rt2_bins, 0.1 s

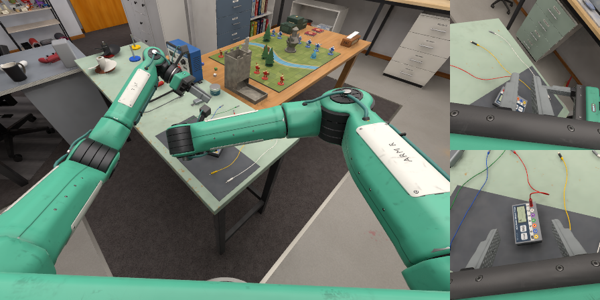R 613 73 100, 69 -25 -68, -33 -94 1, 76. L 719 89 200, -26 -84 -48, -93 7 36, 18. Camera 135 4 594, 66 2 -75, 4 -100 0

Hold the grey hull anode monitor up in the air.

0 128 128 128 128 128 128 80 128 128 128 128 128 128 213
